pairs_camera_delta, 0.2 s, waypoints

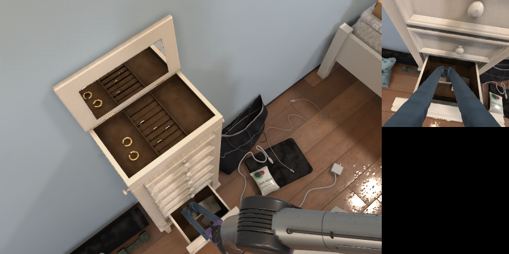R 0 375 1565, -35 -7 93, 76 -60 24, 11. Camera 1912, -5 -43 -90

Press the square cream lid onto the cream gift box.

position x=+0 y=-1 z=-3 rotation rx=+0.0 ry=-0.1 rz=-0.2
